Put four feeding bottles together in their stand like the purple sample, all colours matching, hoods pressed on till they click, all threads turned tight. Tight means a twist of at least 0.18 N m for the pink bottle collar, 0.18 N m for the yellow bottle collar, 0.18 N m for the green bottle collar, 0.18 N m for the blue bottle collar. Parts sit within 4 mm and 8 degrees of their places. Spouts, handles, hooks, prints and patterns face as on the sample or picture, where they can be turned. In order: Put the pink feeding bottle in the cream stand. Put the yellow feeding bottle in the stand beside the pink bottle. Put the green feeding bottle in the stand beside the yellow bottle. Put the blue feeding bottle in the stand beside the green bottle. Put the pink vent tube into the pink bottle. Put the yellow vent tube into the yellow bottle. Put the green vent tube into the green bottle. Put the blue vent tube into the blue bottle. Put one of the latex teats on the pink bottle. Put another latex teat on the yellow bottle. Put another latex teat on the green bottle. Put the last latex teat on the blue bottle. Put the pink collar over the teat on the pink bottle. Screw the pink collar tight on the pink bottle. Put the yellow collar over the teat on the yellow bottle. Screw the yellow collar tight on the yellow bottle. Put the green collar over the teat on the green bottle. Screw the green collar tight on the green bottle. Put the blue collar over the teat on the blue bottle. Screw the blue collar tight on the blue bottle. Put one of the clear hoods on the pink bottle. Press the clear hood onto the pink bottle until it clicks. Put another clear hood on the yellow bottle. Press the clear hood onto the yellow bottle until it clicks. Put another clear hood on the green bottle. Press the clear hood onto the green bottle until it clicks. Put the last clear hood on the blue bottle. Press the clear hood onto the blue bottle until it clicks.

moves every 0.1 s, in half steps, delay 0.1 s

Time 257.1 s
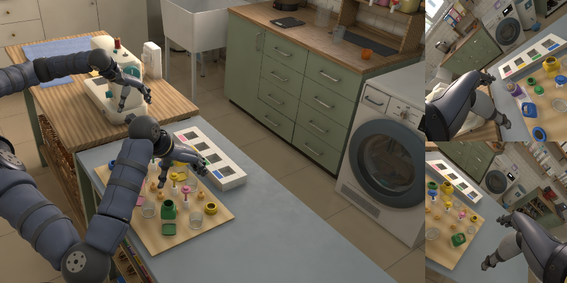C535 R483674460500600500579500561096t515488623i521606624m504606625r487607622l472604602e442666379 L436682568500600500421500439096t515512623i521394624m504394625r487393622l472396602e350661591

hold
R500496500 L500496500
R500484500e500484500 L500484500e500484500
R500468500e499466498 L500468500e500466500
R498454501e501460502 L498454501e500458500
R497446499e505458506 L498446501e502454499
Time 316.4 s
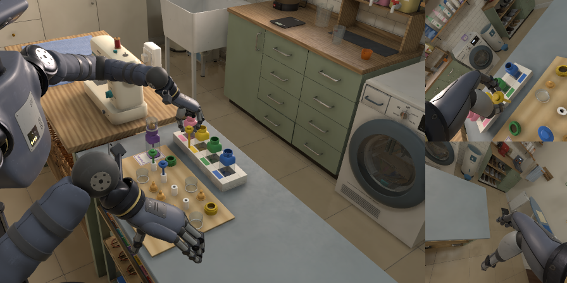C535 R482649377500600500600500506096t515488623i521606624m504606625r487607622l472604602e403641333 L487691551500600500403500477027t515476624i524434625m507432625r490459558l479459553e401658594

L534460594502492499500i499508498r499499499l500499499
L534462592502492499500
L529482581500492500500e499480507
L524502566500492500500t501487497r500499499e500488504
L515518537
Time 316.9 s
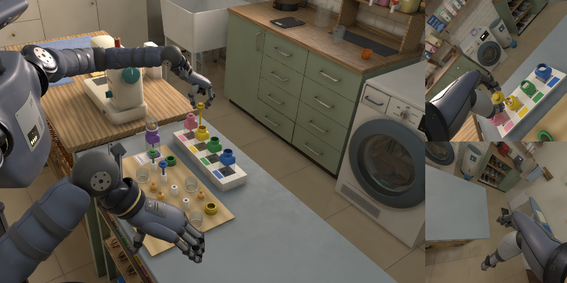C535 R482649377500600500600500506096t515488623i521606624m504606625r487607622l472604602e403641333 L496682575500600500405500469027t515475624i524434625m506433625r490458557l478458551e399651597

L506522513
L500516500
hold
L499502498
hold
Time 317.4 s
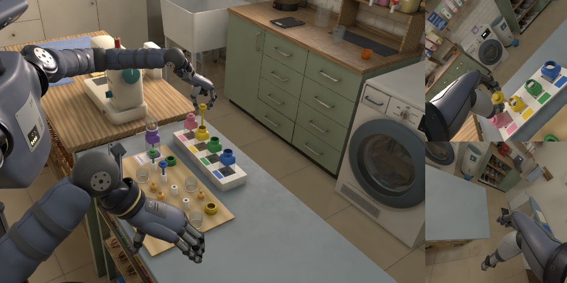C535 R482649377500600500600500506096t515488623i521606624m504606625r487607622l472604602e403641333 L497686578500600500405500468027t515475624i524434625m506433625r490458556l478458551e399652597

hold
hold
L499512498
L500526496
L500544496498500501500
L499556498
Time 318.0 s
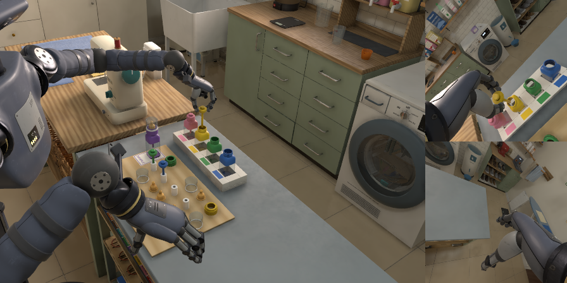C535 R482649377500600500600500506096t515488623i521606624m504606625r487607622l472604602e403641333 L497689578500600500405500468027t515475624i524434625m506433625r490458556l478458551e399653597

L498562501497500499500
L501558502497500499500
L501544502
L500530500
L499522498
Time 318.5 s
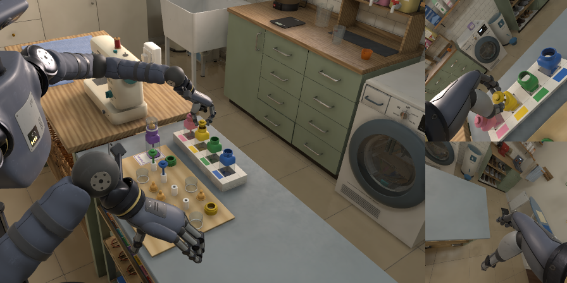C535 R482649377500600500600500506096t515488623i521606624m504606625r487607622l472604602e403641333 L497704578500600498405499468027t515475624i524434625m506433625r490458556l478458551e397657596

L499516498t500490498i499506499m501503500
L500508500500498500500t500497500i500502500m500501500
Lt500501500i500499500m500499500
Lt500502500i500498500m499498500
Lt500503500i500497500m500497500
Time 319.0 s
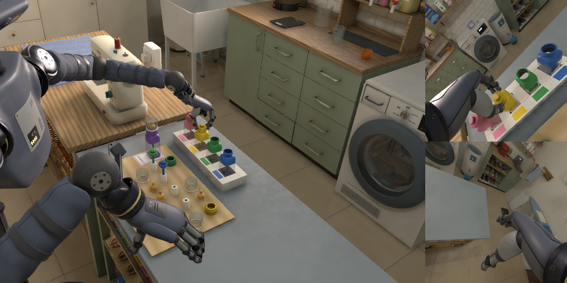C535 R482649377500600500600500506096t515488623i521606624m504606625r487607622l472604602e403641333 L497708577500600498405499468029t515477625i524433626m506432625r490458556l478458551e397659595

Lt500504500i500496500m500496500
Lt500504500i500493500m500494500r500500503l501502502
Lm500496500r500501504l500501503
Lr500502507l501502506
L500496500t500502500i500497500m501498500r500500504
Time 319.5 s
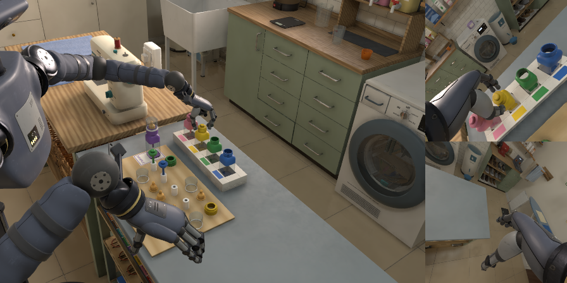C535 R482649377500600500600500506096t515488623i521606624m504606625r487607622l472604602e403641333 L497708577500600498405499468041t515481625i524426626m506425625r490458558l479460553e397659595

L500484500t500503500i500497500m501497500r500500504l500500503
L497468499r500500502l500500502
L489442494500506500500m500498500r500500502l500500502
L478426486500510500500r500500502
L452444472500512500500
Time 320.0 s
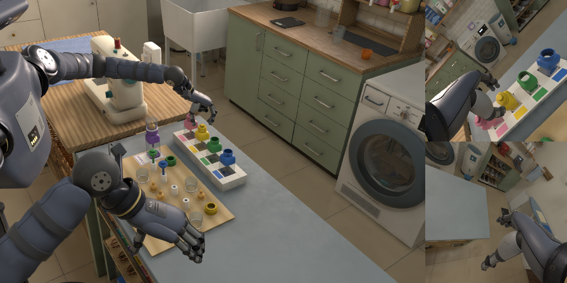C535 R483649377500600500600500506096t515488623i521606624m504606625r487607622l472604602e403641333 L497700577500600498405499469047t514484625i524422626m506422625r490459564l478460558e397656597

L429476456500514500500r500501501
L418508452500514500500
L418528450500512500500
L419536449501512502500
L422538450501514502500
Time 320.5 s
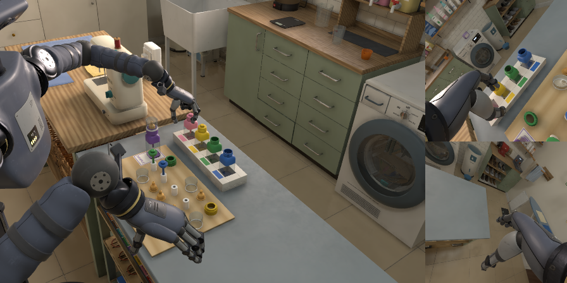C535 R482649377500600500600500506096t515488623i521606624m504606625r487607622l472604602e403641333 L478696566500600499402500481047t514484625i524422626m506422625r490460566l479460559e384647603

L422538450500514500500
L421536453500512500500
L430532457500512500500
L444530464500510500500
L466526478
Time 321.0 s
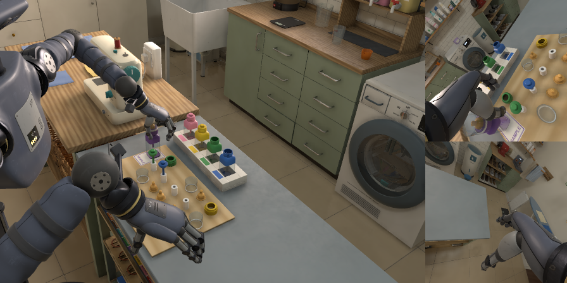C535 R482649377500600500600500506096t515488623i521606624m504606625r487607622l472604602e403641333 L457706552501600500400501493047t514484625i524422626m506422625r490460566l479460559e375638605

L485522491
L497514497
L500506500
hold
hold
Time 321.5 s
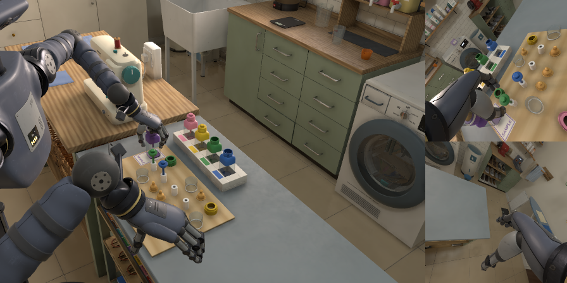C535 R482649377500600500600500506096t515488623i521606624m504606625r487607622l472604602e403641333 L452711549500600500400500495047t514484625i524422626m506422625r490460566l479460559e374639605

L500500500
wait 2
L501510502
L499522503
L498530501
L501532502t500495500i500505500m500504500
L500528500i500506500m500505500
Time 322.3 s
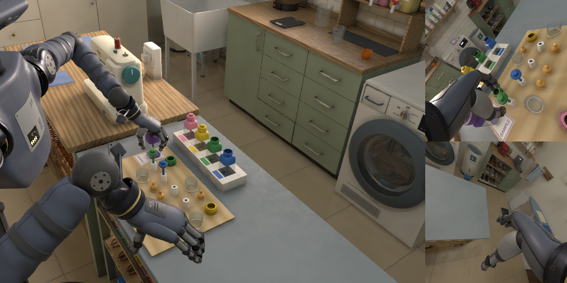C535 R482649377500600500600500506096t515488623i521606624m504606625r487607622l472604602e403641333 L452715549500600500400500495047t514484625i524422626m506422625r490460566l479460559e374641605

L500520500t500495500i500506500m500505500
L500510500t500495500i500506500m500505500
Lt500495500i500506500m500505500
Li500506500m500505500
Lt500495500i500507500m500505500
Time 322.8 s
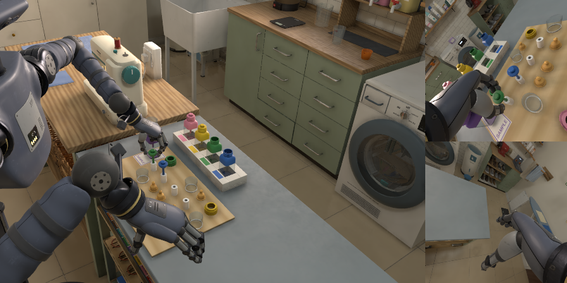C535 R482649377500600500600500506096t515488623i521606624m504606625r487607622l472604602e403641333 L452720549500600500400500495032t515477625i524431626m506429625r490460566l479460559e374645604

L500496500t501500500i499501500m500505500
L500486500t501498499i499503499m500501500
L500468500t501492498i499505498m500502499
L503442501t501486497i499507498m500503498r500500497l500500498
L512422503t500486497m500504498l501500497
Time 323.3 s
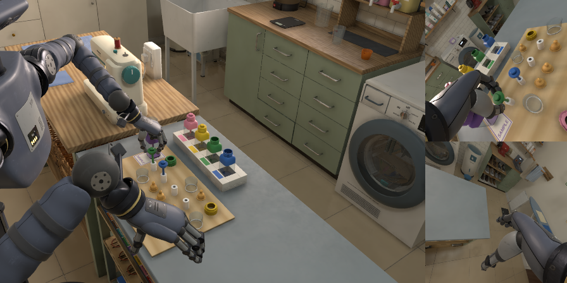C535 R482649377500600500600500506096t515488623i521606624m504606625r487607622l472604602e403641333 L452716549500600500400500495029t515477625i524434626m506433625r490460566l479460559e374642604

L543430507500498500500i499507498r500500497
L573446510500496500500t501487497r500500497l501499498e536532492
L588456515498494501500t502486497i499508498m500505498r500500497l501500498
L593458515500494500500l500500498
L591458516500494500500r500500497l500500498
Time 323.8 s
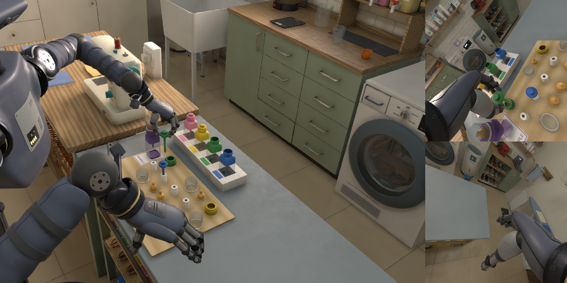C535 R482649377500600500600500506096t515488623i521606624m504606625r487607622l472604602e403641333 L466699552500600500400500492027t514476624i524434626m506433625r490460561l479460555e381644604

L588456515500494500500l500500498
L588456515502496499500
L588458515502496499500r500499498l500499498
L590458514500494500500
L587462513500494500500
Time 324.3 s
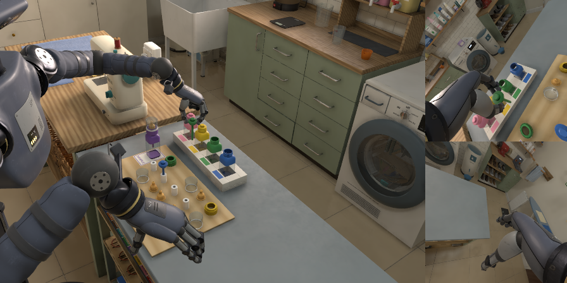C535 R482649377500600500600500506096t515488623i521606624m504606625r487607622l472604602e403641333 L491687556499600500401499487027t514476624i524434626m506433625r490460558l479460553e400655596

L574484512501496497500r499499499l500499499
L557506509501496497500
L532518507
L511520504r500498499
L498516501
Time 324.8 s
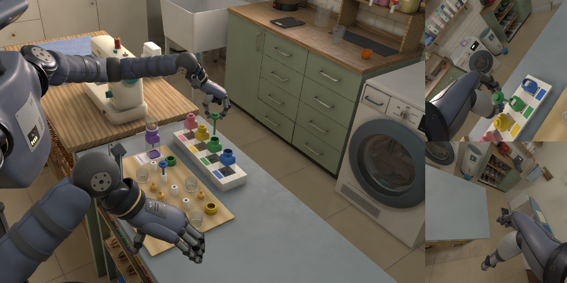C535 R483649377500600500600500506096t515488623i521606624m504606625r487607622l472604602e403641333 L509684559499600500401499484027t514476624i524434626m506433625r490458557l478458551e414657588

hold
L500500500
hold
hold
hold
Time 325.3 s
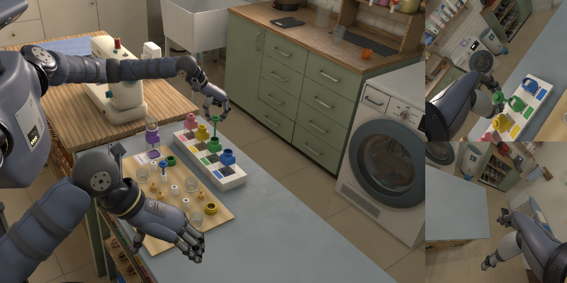C535 R482649377500600500600500506096t515488623i521606624m504606625r487607622l472604602e403641333 L509686559500600500401500484027t514476624i524434626m506433625r490457556l478458551e414658588

L499512498
L500528496
L500546496
L499556498
L500560500
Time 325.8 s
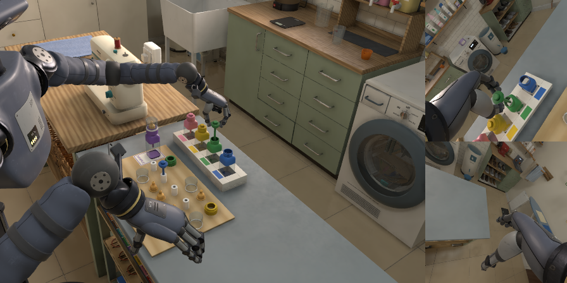C535 R482649377500600500600500506096t515488623i521606624m504606625r487607622l472604602e403641333 L509694558500600500401500484027t514476624i524434626m506433625r490457556l478458551e413660587

L500558500e490514498
L498544501
L499530503
L498522501
L499516498t501489498i499506499m500504499
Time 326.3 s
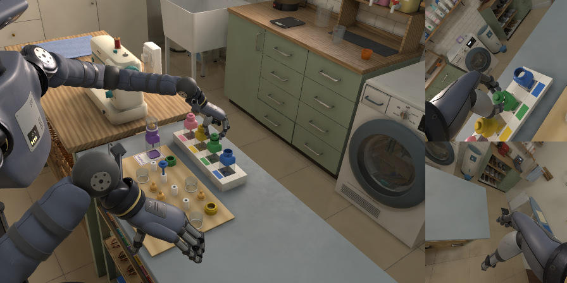C535 R482649377500600500600500506096t515488623i521606624m504606625r487607622l472604602e403641333 L509706558500600500401500484027t514476624i524434626m506433625r490457556l478458551e411664586

L500508500t500496500i500502500m500501500
L500502500500498500500t500501500i500499500m500499500
Lt500502500i500498500m500498500
Lt500503500i500497500m500497500
Lt500504500i500496500m500496500
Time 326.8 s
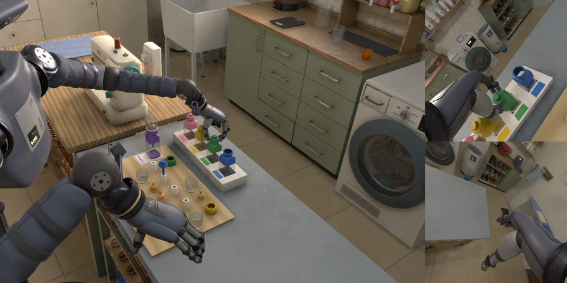C535 R482649377500600500600500506096t515488623i521606624m504606625r487607622l472604602e403641333 L509708558500600500402500483031t514478625i524432626m506431625r490457556l478458551e411665586

Lt501505500i500492500m500494500r500502504l501502502
L500500500t501503499r500501503l501503503
Li499496499r500502507l500501504
L500498500t500501500i499498499m500498500r500500504l500501503
L500486500t500503500i499497499m500497500r500501503
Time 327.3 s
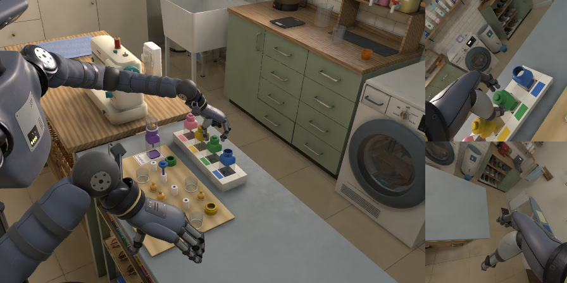C535 R482649377500600500600500506096t515488623i521606624m504606625r487607622l472604602e403641333 L509708558500600500402500483042t515482624i524425625m506425625r490459561l478460554e411665586

L497468499i500497500r500500502l500500502
L491442495r500500502l500500502
L477426489500502500500r500500502
L451444474500504500500r500500502l501500502
L427474461500504500500
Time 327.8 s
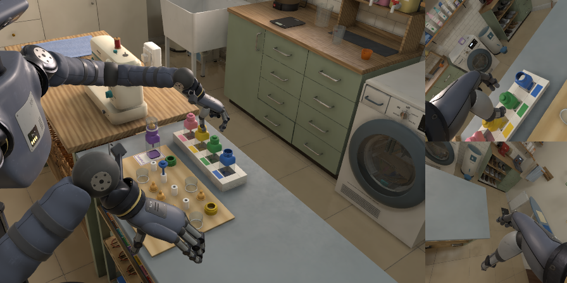C535 R483649377500600500600500506096t515488623i521606624m504606625r487607622l472604602e403641333 L506695556500600500401500484048t515485624i524422625m506422625r490459564l478461557e411661588

L417506454501504502500r500501501l501500502
L417528454501504502500
L417538454498504501500l500500501
L417538454498504501500e457498517
L419538453
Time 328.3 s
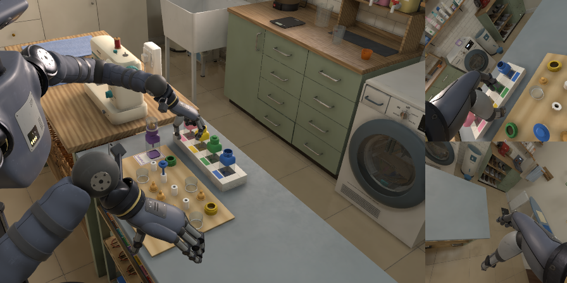C535 R482649377500600500600500506096t515488623i521606624m504606625r487607622l472604602e403641333 L483699544500600500401500487048t515485624i524422625m506422625r490460566l479461560e399661593

L420536455500504500500
L430534462
L444530469499502503500
L465526481
L485524491
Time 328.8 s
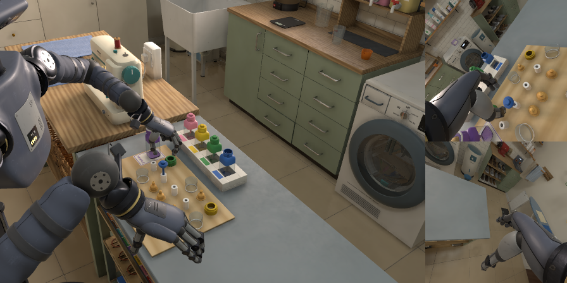C535 R482649377500600500600500506096t515488623i521606624m504606625r487607622l472604602e403641333 L464708533500600500401500490048t515485624i524422625m506422625r490460566l479461560e390663595

L497514497500502500500
L500504500
L500500500
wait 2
L501510502
L501522502
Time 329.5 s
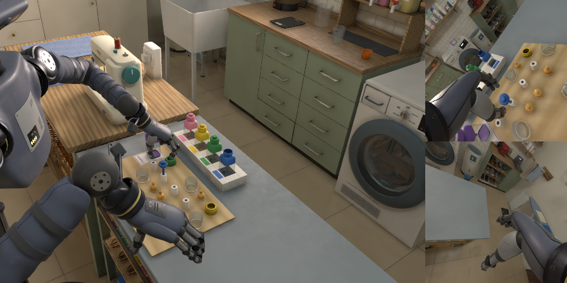C535 R482649377500600500600500506096t515488623i521606624m504606625r487607622l472604602e403641333 L463711533500600500400500491048t515485624i524422625m506422625r490460566l479461560e389664595

L501530502
L500534500t500496500i500504500m500504500
L500528500t500495500i500505500m500505500
L498520501
Lt500496500i500505500m500505500
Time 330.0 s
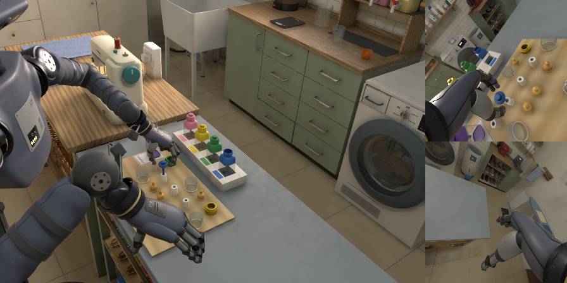C535 R482649377500600500600500506096t515488623i521606624m504606625r487607622l472604602e403641333 L463718533500600500400500491043t515482624i524425625m506425625r490460566l479461560e388667594

L500502500t500497500i500505500m500505500
Lt500497500
Lt500497500i500504500m500505500
Lt500497500i500504500m500504500
Lt500496500i500504500m500505500
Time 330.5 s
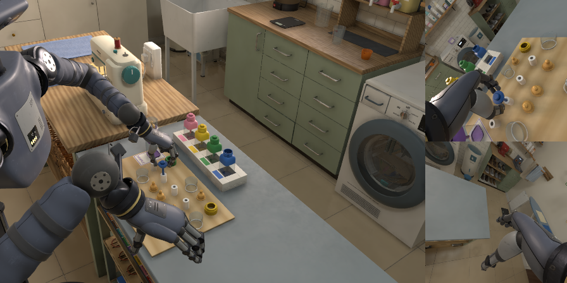C535 R482649377500600500600500506096t515488623i521606624m504606625r487607622l472604602e403641333 L463720533500600500400500491031t515478624i524431625m506431625r490460566l479461560e387667594

L500498500500498500500t500501500i500505500m500499500
L500496500t500497499i500501499m500501499
L500486500500498500500t501491498i499502499m500504498r500499498l500500498
L500468500t501485497i499504499m500506498r500500497l501500497
L503442501t501489498i499504499m500505499
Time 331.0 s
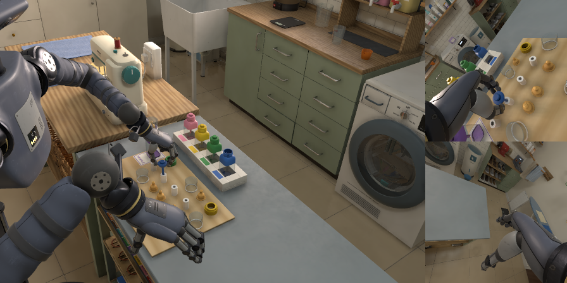C535 R482649377500600500600500506096t515488623i521606624m504606625r487607622l472604602e403641333 L463718533500600500401500489029t515477624i524433625m506433625r490460565l479461559e388667594

L512424501i499505499r500500497l501499497
L545430506m499506498r500500497e540484497
L575446510t501490498i500506499l500500498
L589456512t501489498r500500497l500500498
L593458510m500506498l500500498
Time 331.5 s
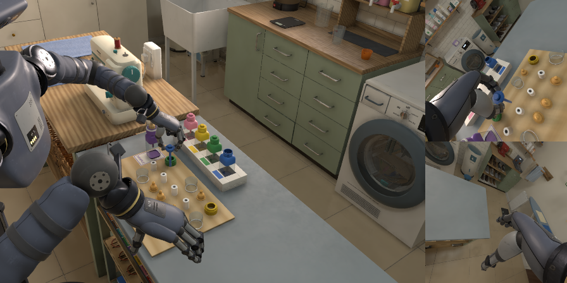C535 R482649377500600500600500506096t515488623i521606624m504606625r487607622l472604602e403641333 L472701534500600500401500489028t515476624i523433625m506433625r490460561l479460555e396663593

L590458509r500499497l500499498
L588456510t500488497i499506498l500499498
L589456512
L591456511r499499499
L590458509r499499499l500499499
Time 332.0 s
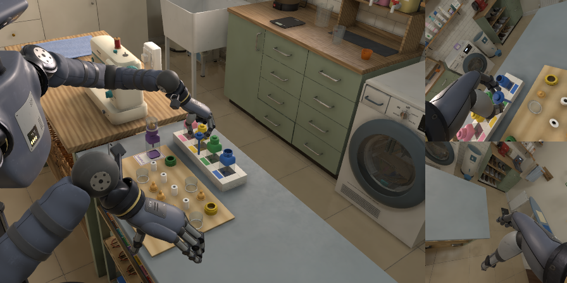C535 R482649377500600500600500506096t515488623i521606624m504606625r487607622l472604602e403641333 L498689537499600500401499489027t515476624i524434625m506433625r490459557l479459552e414663585

L586462511
L575482510
L558506506t501488498r500499499e529488478
L533520505e514498487
L511522504
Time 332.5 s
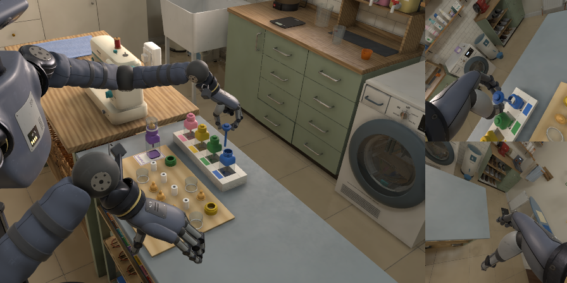C535 R482649377500600500600500506096t515488623i521606624m504606625r487607622l472604602e403641333 L520683539499600500401499489027t515476624i524434625m506433625r490458556l478458551e428658575

L500514500
L498506501
hold
hold
hold
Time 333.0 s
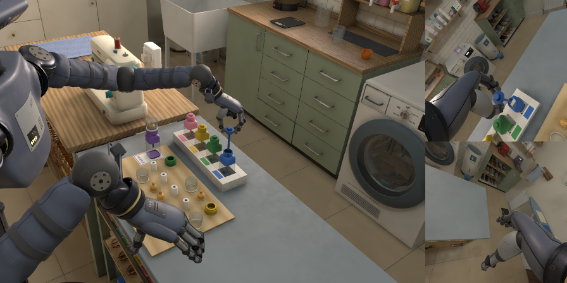C535 R482649377500600500600500506096t515488623i521606624m504606625r487607622l472604602e403641333 L521686540500600500401500489027t515476624i524434625m506433625r490458556l478458551e428659574

L498514501
L497530499
L499544498
L499556498
L500560500
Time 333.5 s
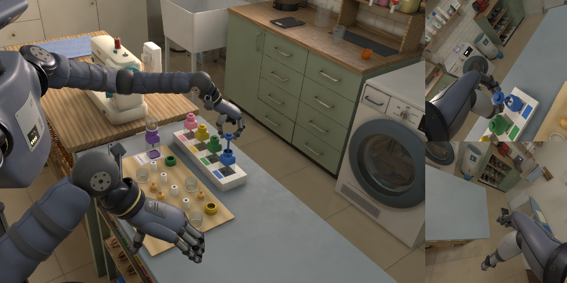C535 R482649377500600500600500506096t515488623i521606624m504606625r487607622l472604602e403641333 L521694540500600500401500489027t515476624i524434625m506433625r490458556l478458551e427662574

L500558500
L498544501
L498532501
L500522500
L500518500t502491498i499504499m500505499
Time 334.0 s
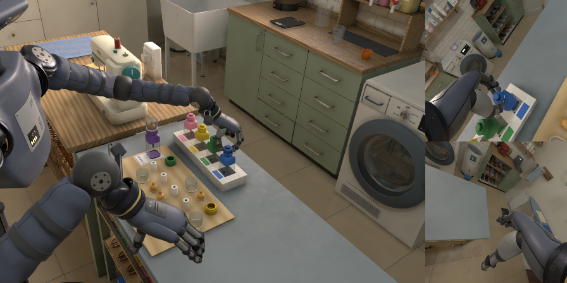C535 R482649377500600500600500506096t515488623i521606624m504606625r487607622l472604602e403641333 L521706540500600500401500489027t515476624i524434625m506433625r490458556l478458551e425667573

Lt501497500i500501500m500502500
L500502500500498500500t500501500i500499500m500499500
Lt499502500i500498500m500498500
Lt500503500i500497500m500496500
Lt500504500i500496500m500496500
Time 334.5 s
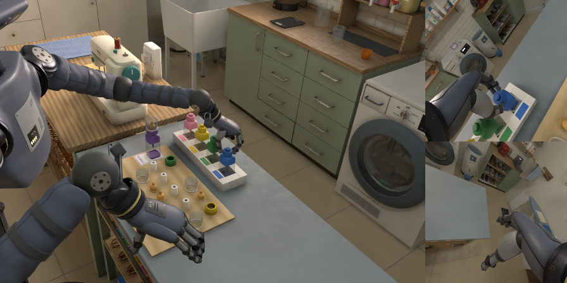C535 R482649377500600500600500506096t515488623i521606624m504606625r487607622l472604602e403641333 L521708540500600500401500488031t515478624i524432625m506432625r490458556l478458551e424668572

Lt500504500i500494500m500494500r500500503l501502502
Li500495500m500495500r500501504l500501503
Lt500501500r500502507l501502506
L500496500t500499500m500499500r500500504l500501505
L500482500r500500504l500501502
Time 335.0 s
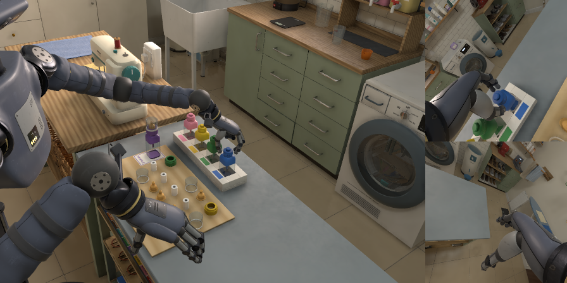C535 R482649377500600500600500506096t515488623i521606624m504606625r487607622l472604602e403641333 L521708540500600500401500488042t515482624i524426625m506425625r490459561l479460555e424668572

L497464499m500501500r500500502l500500502
L488442488r500500502
L477434473500502500500r500500502e507478510
L461474454l501500501e497494508
L447528438501502502500r500501501
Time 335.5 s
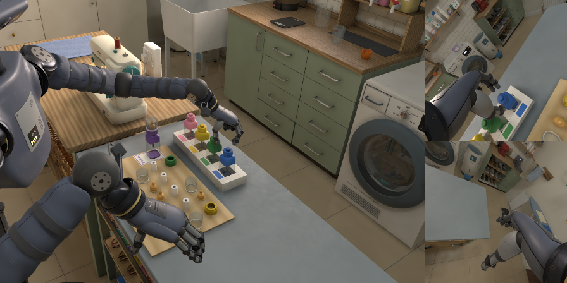C535 R482649377500600500600500506096t515488623i521606624m504606625r487607622l472604602e403641333 L518695536501600500401501489040t515481624i524425625m506426625r490459565l478461558e425665574

L445558433r500501501l500500501
L448568436500502500500l500500501
L447572438
L449570442500502500500
L461570454500504500500
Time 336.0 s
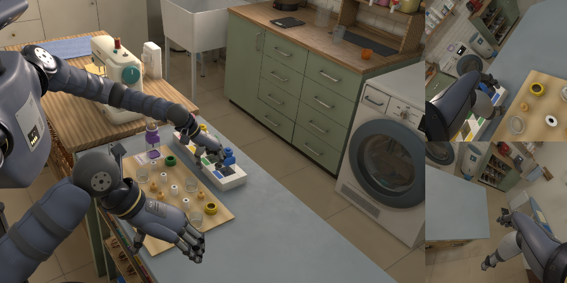C535 R482649377500600500600500506096t515488623i521606624m504606625r487607622l472604602e403641333 L503712518500600500400500490040t515481624i524425625m506426625r490460566l479461560e420674571

L475568470
L486552484
L496532495
L500516500
hold
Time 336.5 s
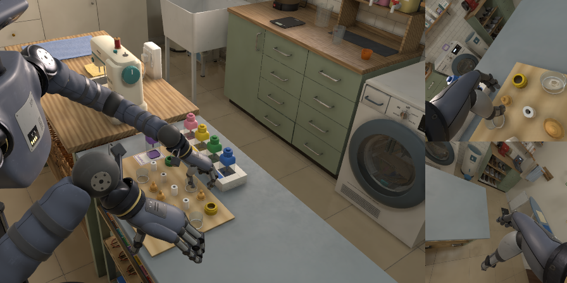C535 R482649377500600500600500506096t515488623i521606624m504606625r487607622l472604602e403641333 L498726512500600500400500492040t515481624i524425625m506426625r490460566l479461560e416681568

hold
L500500500
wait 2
L501512502
L502526504
L499536503
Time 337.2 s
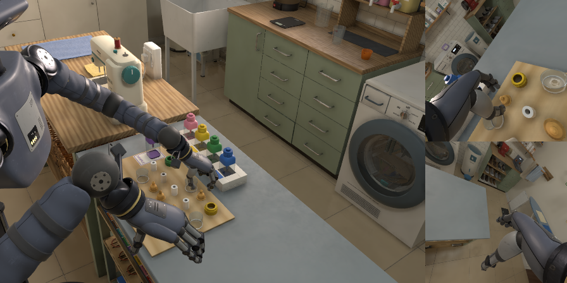C535 R482649377500600500600500506096t515488623i521606624m504606625r487607622l472604602e403641333 L498729512500600500400500492040t515481624i524425625m506426625r490460566l479461560e415682567

L498540501t500495500i499504500m500504500
L500534500i499505500m500505500e498504496
L500524500t500495500m500505500
L500512500t500495500i500505500m500505500
Lt500496500i500505500m500505500
